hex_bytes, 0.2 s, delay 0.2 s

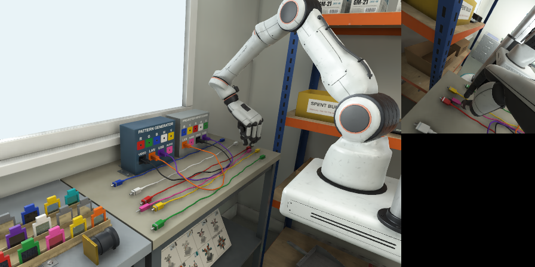R 234 372 1100, 8 99 12, 82 0 -58, 0, tips 21 52 177, 23 80 178, 9 62 105, -14 57 94, -30 56 85. Base. Camera 427, 2 30 95, 100 -6 0

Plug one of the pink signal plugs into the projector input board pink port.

80E80886B800800800FFF800800800800800800800800800800800800800800800800800800
